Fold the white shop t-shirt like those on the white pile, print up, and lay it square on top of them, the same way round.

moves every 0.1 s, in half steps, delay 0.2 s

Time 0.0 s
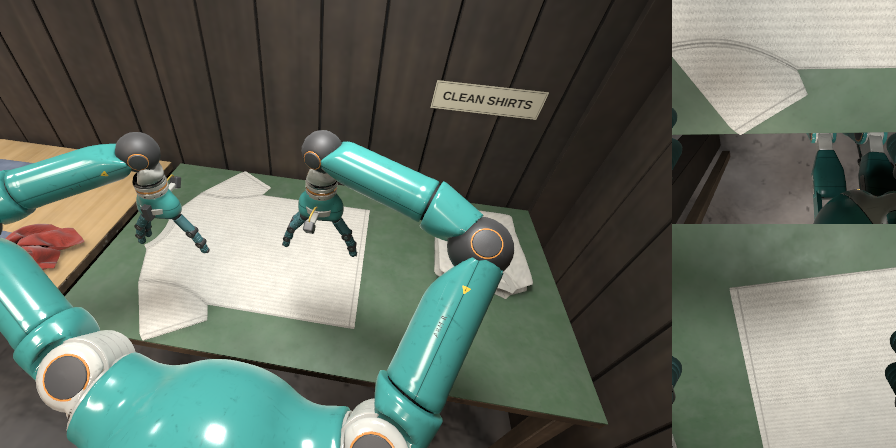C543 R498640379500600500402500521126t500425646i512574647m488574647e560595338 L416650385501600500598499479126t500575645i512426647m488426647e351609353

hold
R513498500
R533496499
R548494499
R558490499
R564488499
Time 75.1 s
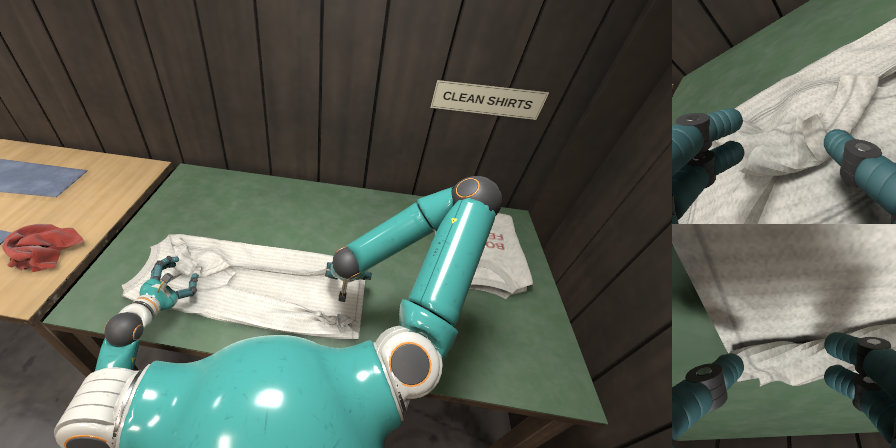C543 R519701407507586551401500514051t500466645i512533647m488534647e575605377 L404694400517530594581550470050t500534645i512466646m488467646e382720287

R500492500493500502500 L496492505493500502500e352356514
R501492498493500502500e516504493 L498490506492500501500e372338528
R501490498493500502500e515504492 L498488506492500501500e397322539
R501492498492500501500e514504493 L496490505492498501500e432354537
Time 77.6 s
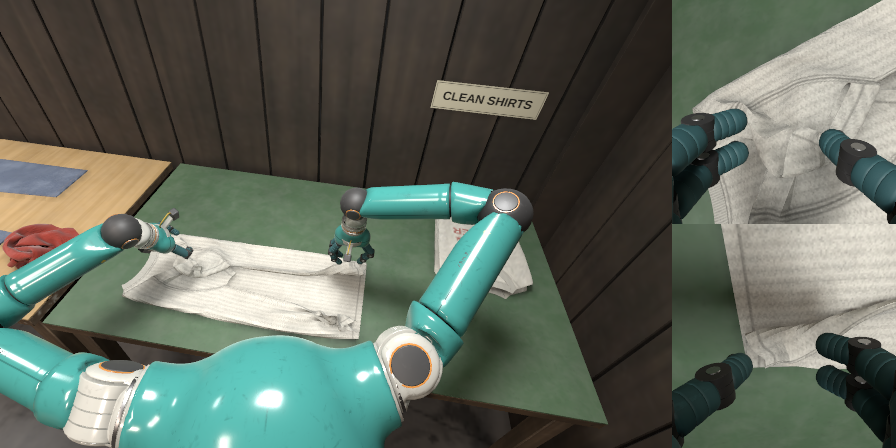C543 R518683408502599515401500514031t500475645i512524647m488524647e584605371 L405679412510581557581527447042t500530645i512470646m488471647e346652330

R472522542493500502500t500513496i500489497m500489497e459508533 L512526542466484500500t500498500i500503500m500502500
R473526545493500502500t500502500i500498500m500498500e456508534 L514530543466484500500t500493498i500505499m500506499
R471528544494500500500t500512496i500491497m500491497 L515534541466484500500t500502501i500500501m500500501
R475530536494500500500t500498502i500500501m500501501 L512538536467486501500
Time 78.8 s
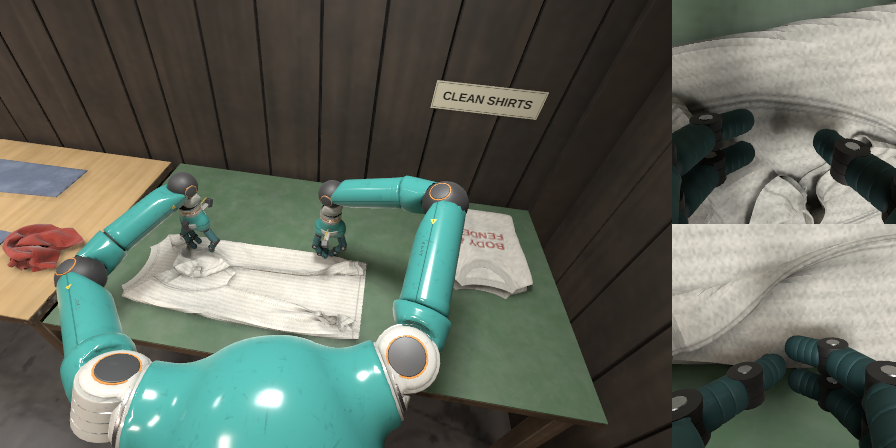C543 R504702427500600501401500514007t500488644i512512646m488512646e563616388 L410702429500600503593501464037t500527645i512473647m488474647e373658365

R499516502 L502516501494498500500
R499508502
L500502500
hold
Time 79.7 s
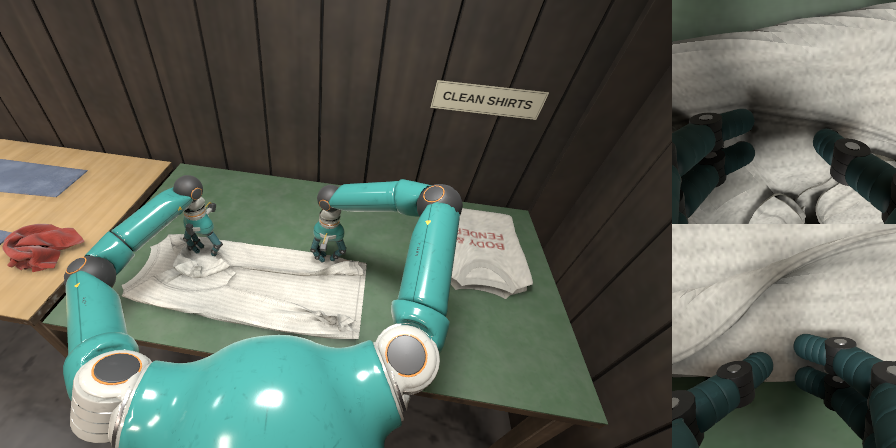C543 R504706427500600500401500514013t500484645i512514646m488514646e563619390 L410706429500600499594500465037t500527645i512473647m488474647e374659366

R505500491 L498500487
R505502491 L499502489
R505502494e504492495 L499502489
R505502494 L496502489
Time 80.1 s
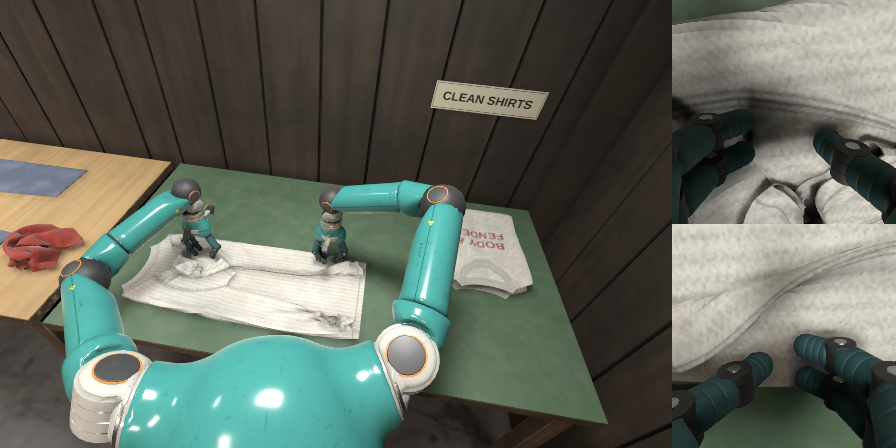C543 R505706426500600500401500514013t500484645i512514646m488514646e564618389 L410706427500600500594500465037t500527645i512473647m488474647e373660364

R505500491 L496500489503498500500
R506500492 L498500490
R508500494 L499500489
R506502492 L499500489
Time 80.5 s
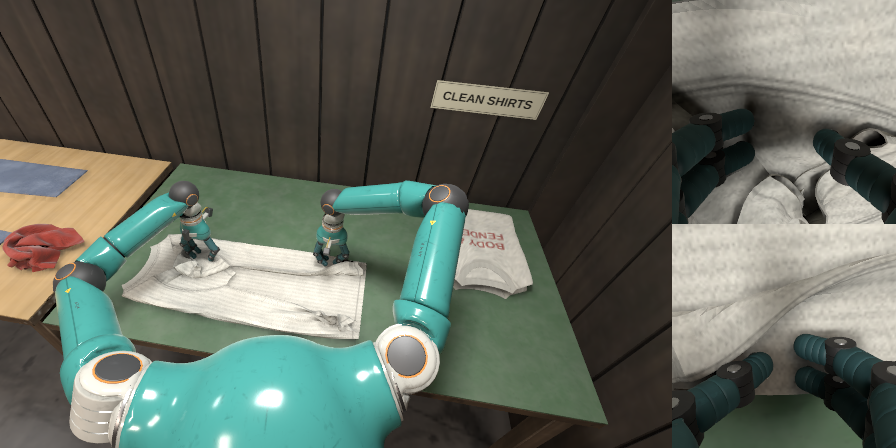C543 R506706424500600500401500514013t500484645i512514646m488514646e565617388 L409706424500600501594500465037t500527645i512473647m488474647e371660362

R505502491 L496500489
R505500494 L496502489
R507500495 L499500489
R508500494 L499500489
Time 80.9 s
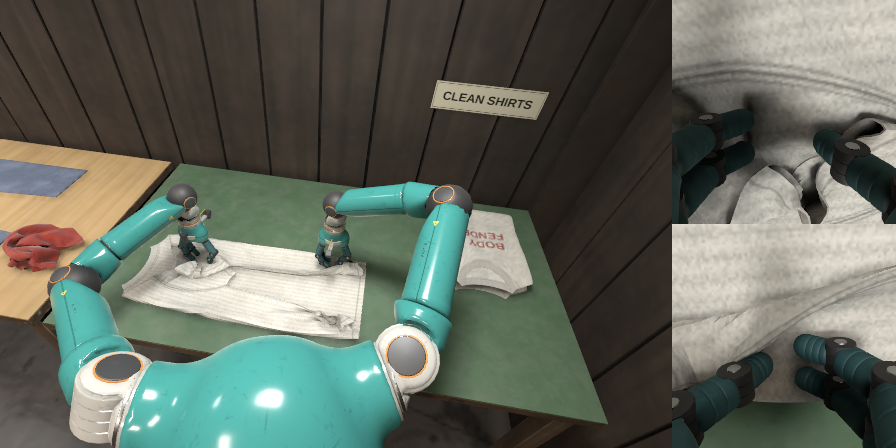C543 R508707423500600500401500514013t500484645i512514646m488514646e566617387 L409706422500600501594500465037t500527645i512473647m488474647e369660361

R508500491 L498500490
R506500492 L498500490
R506500492 L499500489503500500500
R506500492 L498502487
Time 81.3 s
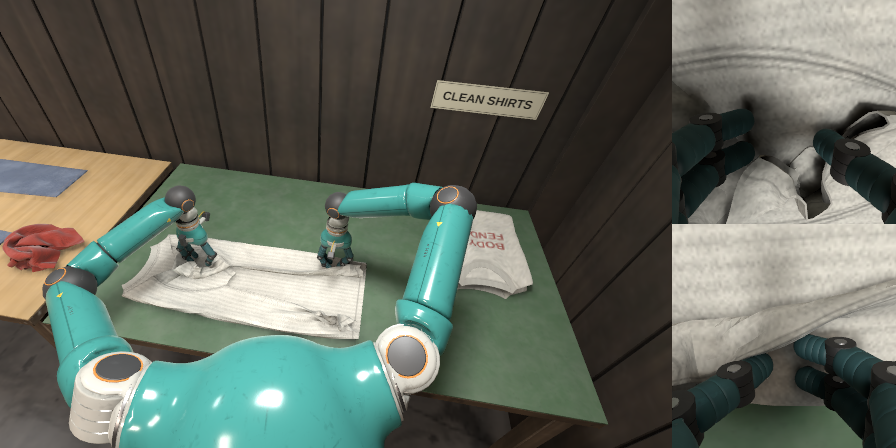C543 R509707421500600500401500515013t500484645i512514646m488514646e568617387 L409706419500600501594500465037t500527645i512473647m488474647e367661359

R506500492 L499500489
R508500494 L499500489500498500500
R508502494 L499500489
R506500492 L496500489
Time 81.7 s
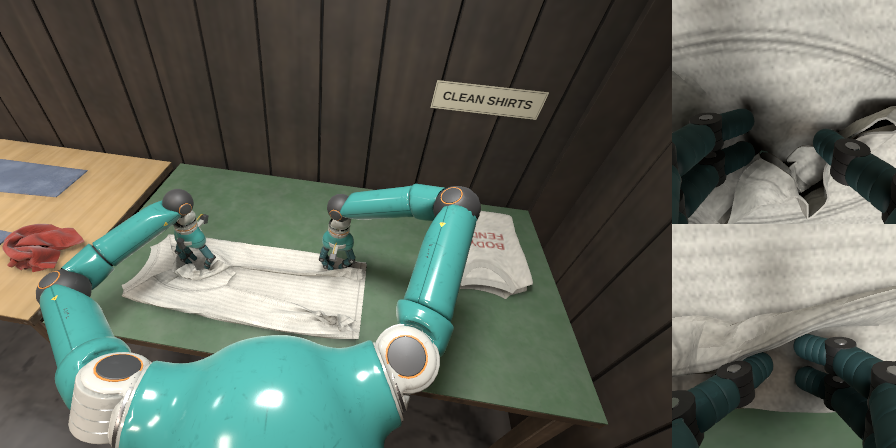C543 R511707419500600500401500515013t500484645i512514646m488514646e570616386 L408706417500600502594501466037t500527645i512473647m488474647e365661357

R506500492 L496500489
R508500494 L499500489501500498500
R509500492 L499500489503498500500
R509500492 L499500489
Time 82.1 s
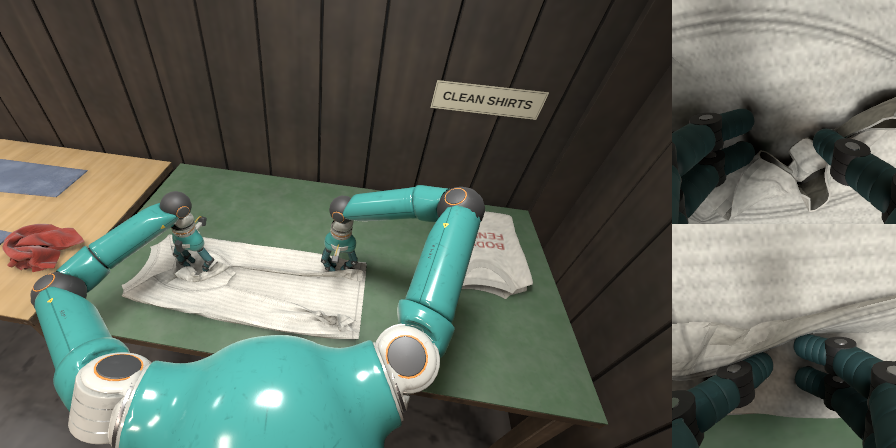C543 R512707418500600500401500514013t500484645i512514646m488514646e572616385 L408706414500600502594501466037t500527645i512473647m488474647e363661356

R508500494 L499500489
R508500494 L499500489
R509500492 L496500489501498498500
R509500492 L496500489503498500500
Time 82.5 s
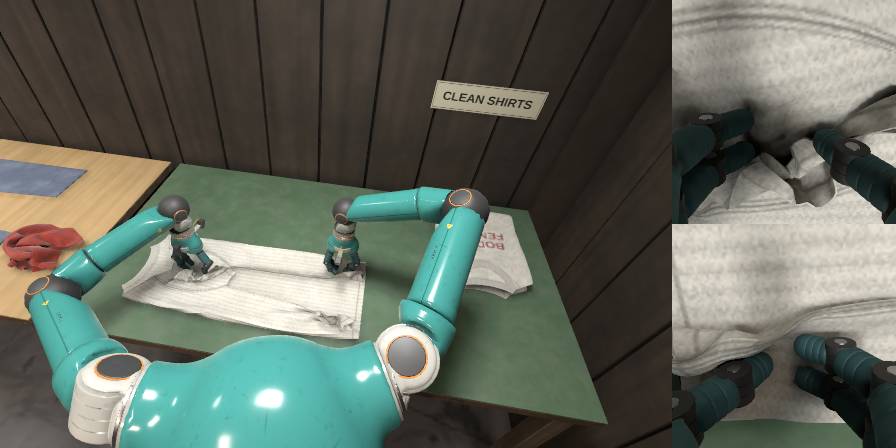C543 R515707416500600500401500515013t500484645i512514646m488514646e574616383 L408706411500600503594501467037t500527645i512473647m488474647e361661353

R508500494 L499500489
R508500494 L499500489
R509500492 L499500489501498498500
R509500492e508496494 L499500489
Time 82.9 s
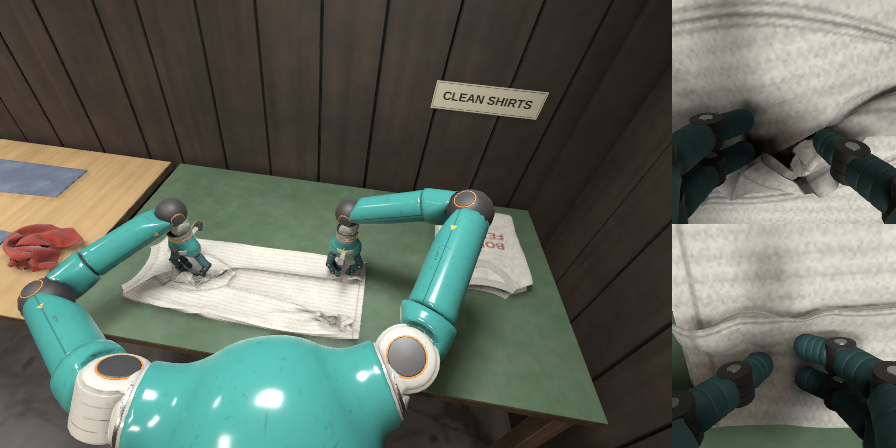C543 R517707415500600500401500514013t500484645i512514646m488514646e576616382 L407706409500600505595501468037t500527645i512473647m488474647e359660351

R509500492e505494494 L499500489503498500500
R508500494e508496494 L499502489
R508500494e511498493 L499502489
R509500492e511498493 L498500490500498500500
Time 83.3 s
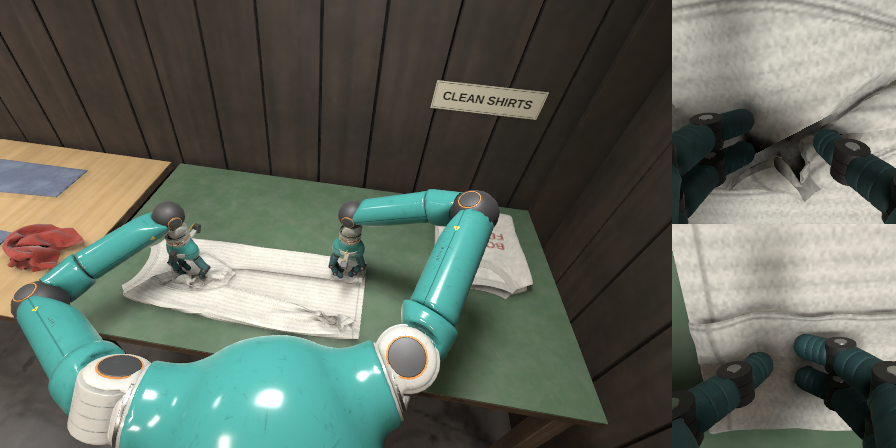C543 R518707413500600500401500514013t500484645i512514646m488514646e578615381 L407706407501600506595501469037t500527645i512473647m488474647e358660349

R509502492e511500493 L498500490503498500500
R507502495e507500495 L499500492
hold
hold
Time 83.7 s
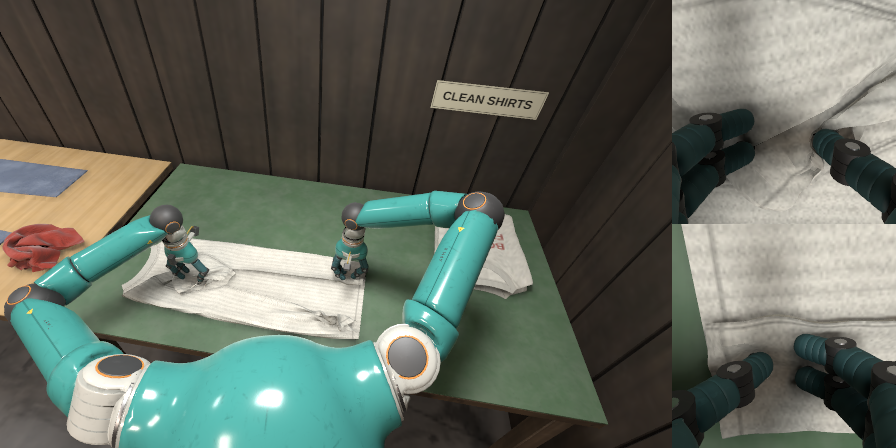C543 R520707412500600500401500515013t500484645i512514646m488514646e580615380 L407707405501600508595502470037t500527645i512473647m488474647e356660347

hold
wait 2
R500494500t500497500i500504500m500504500 L500492500
R500488500t500488500i500512500m500512500 L500484500
R500482500499498502500 L500476500498500499500
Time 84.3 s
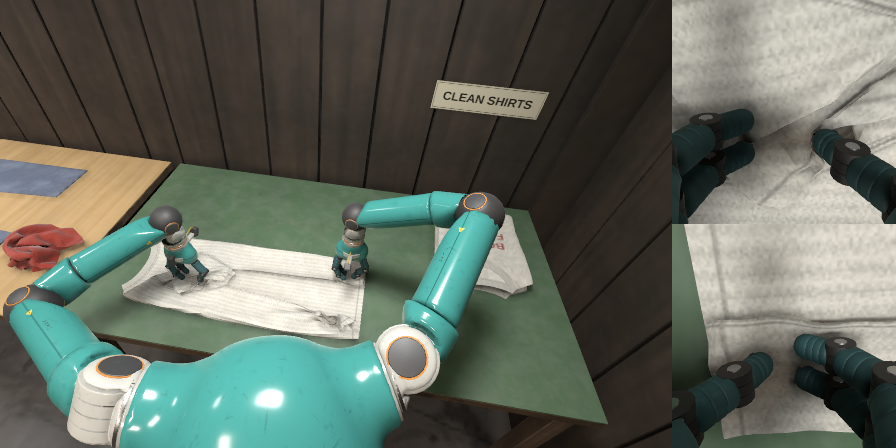C543 R520706412500600500401500515014t500484645i512515647m488515647e580615380 L407706404501600508595502470037t500527645i512473647m488474647e356660347

R503480500 L501470498
R504476501 L501462498497500500500
R506474502 L504458495497498500500e502468507
R508474506 L512454492497496500500e504456511
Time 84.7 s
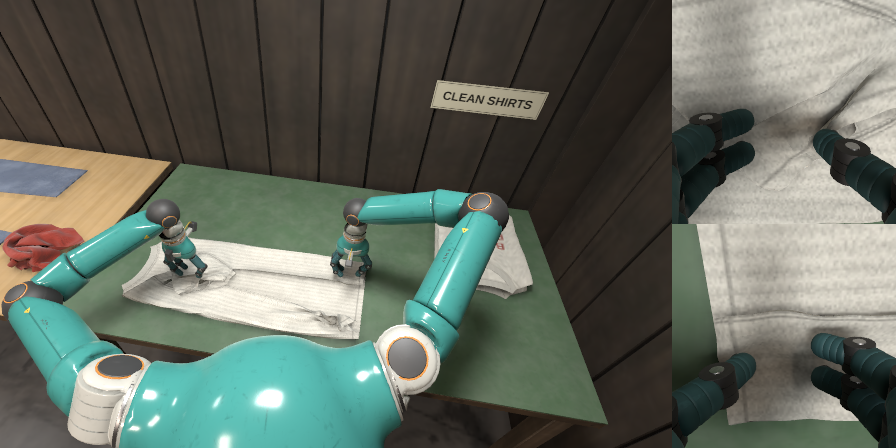C543 R521703412499600500401500514035t500473645i512525647m488525647e581614378 L407701404501600507595501470037t500527645i512473647m488474647e356658348

R511474509 L520452488494494500500e505454512
R515476510 L526456488493492502500e510458516
R515478513 L526456488494492500500e511458515
R514484512 L524464487494494500500e513464516
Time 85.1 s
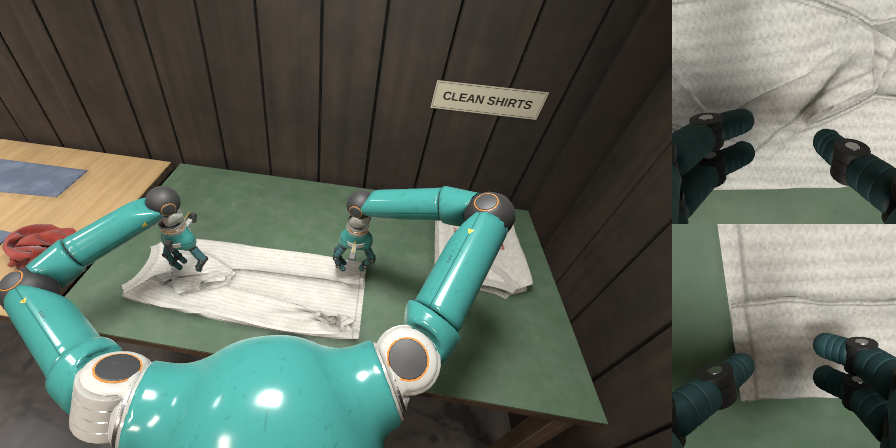C543 R523697413500600500401500514036t500472645i512526647m488526647e583612376 L410690402501600504596500473037t500527645i512473647m488474647e357650350

R511486509 L520472488494494500500e509464511
L511484493
R502496501
L500502500
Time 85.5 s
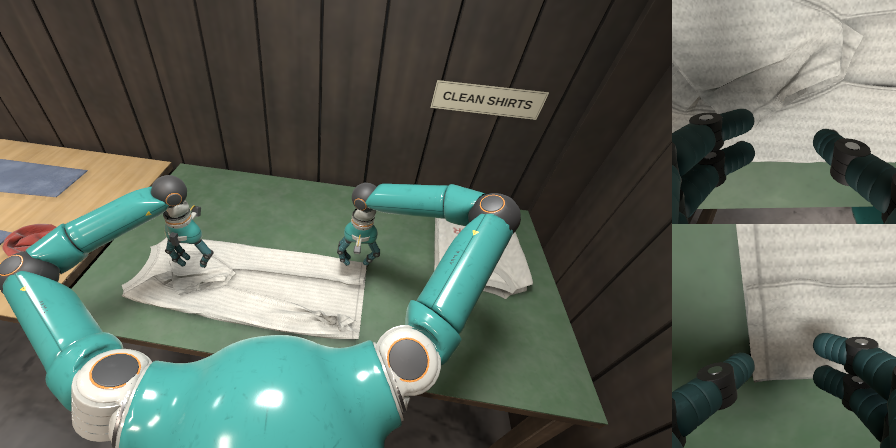C543 R525693415499600500401499514037t500472645i512526647m488526647e584611375 L415683400500600500598500478037t500527645i512473647m488474647e360640353

hold
L503500500t500496500i500505500m500505500
L512500495t500488500i500512500m500512500
L526502491500498500500t500492498i500507498m500506498
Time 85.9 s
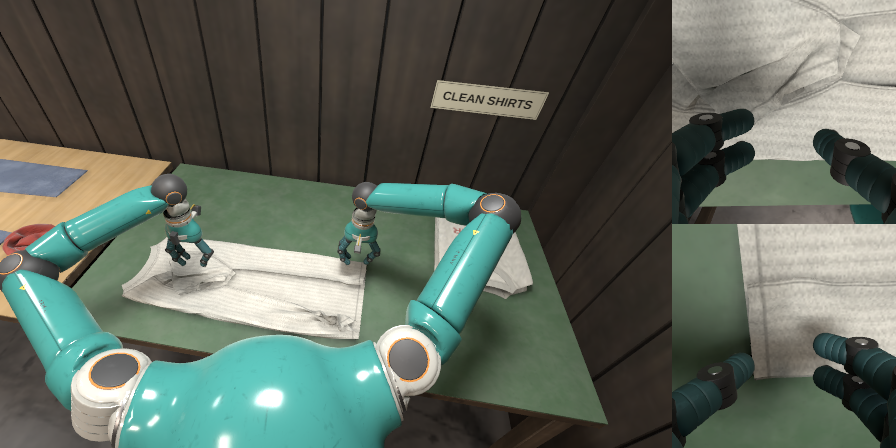C543 R526693415500600500401500514037t500472645i512526647m488526647e585611375 L415683400500600500598500478036t500527645i512474647m488474647e360641353

R500500503 L537504487t500498500i500503500m500503500
L545506483t500498499i500502499m500502499
R503500503 L555506481t500486495i500511497m500511497
R503500503 L563506478502498501500t500498500i500503500m500502500e528492529
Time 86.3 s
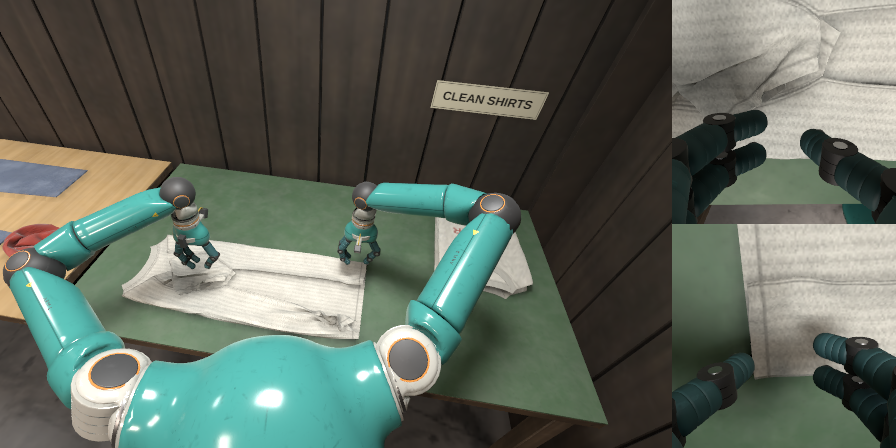C543 R526693416500600500401500514037t500472645i512526647m488526647e584611375 L423684397500600500598500479022t500520645i512481646m488481646e363642356

R502500504 L570506476t500498500i500502500m500502500e532478530
R500500503 L576506475500498500500t500491496i500509497m500508497e543486536
R500500503 L581508472500498500500t500499500i500502500m500501500
R502502504501500498500 L585510470500496500500t500490496i500509497m500508497
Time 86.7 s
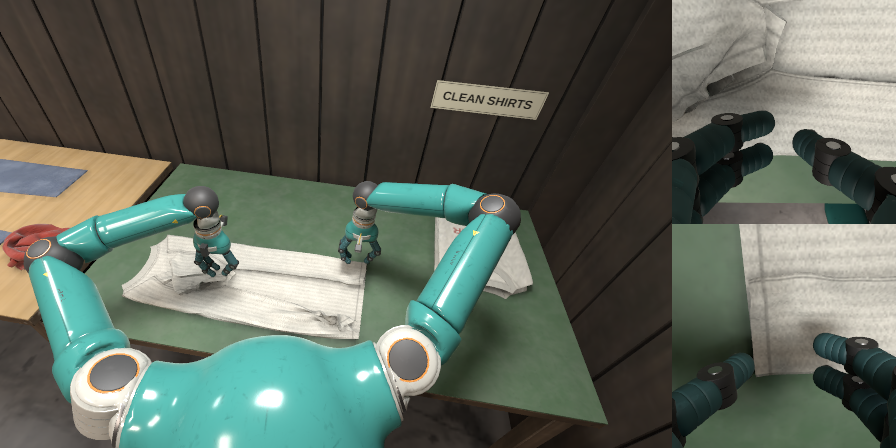C543 R526693416500600500401500514037t500472645i512526647m488526647e585612375 L436685392500600500598500480011t500514644i512486646m488486645e368640361

R502500504 L588508470t500504503i500497502m500497502
R502500504 L588508470501498498500t500507503i500495502m500496502
R502500504 L587510468500498500500t500509504i500493503m500494503
R502500504 L587510468500498500500
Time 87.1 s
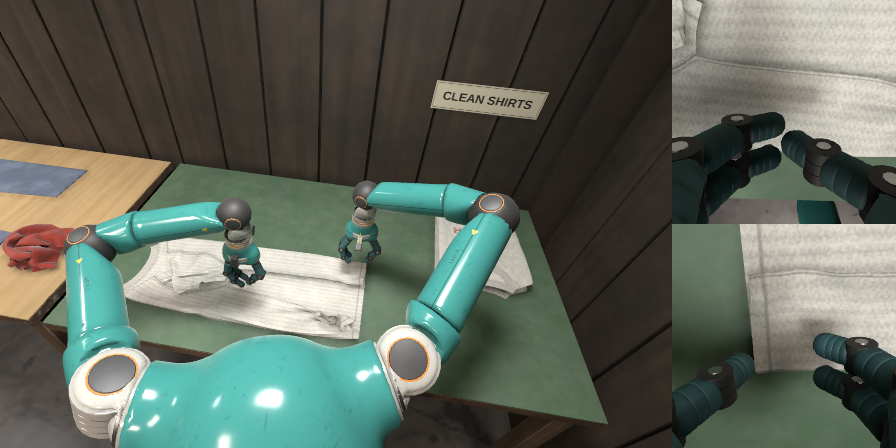C543 R526693417500600500401500514037t500472645i512526647m488526647e584612375 L455687386500600500598500482000t500508642i512491644m488490644e381640371

R502500504 L583508470t500502501
R502500504 L579508472501498498500
L572506474501496498500
R502500501500502500500 L565506476
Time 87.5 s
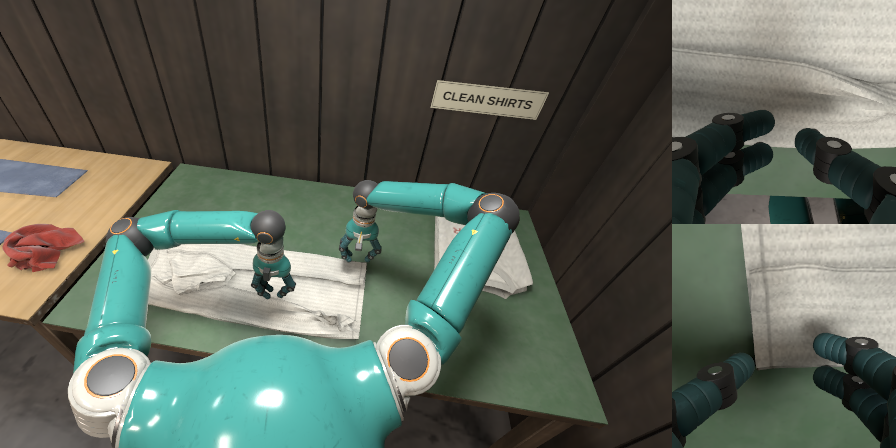C543 R527693418500600500401500514037t500472645i512526647m488526647e584612375 L473689379500600500599500483013t500516645i512486647m488486646e398641379

R503500503 L558506481500498500500
L551506483
R500500503 L540504487
L530504489
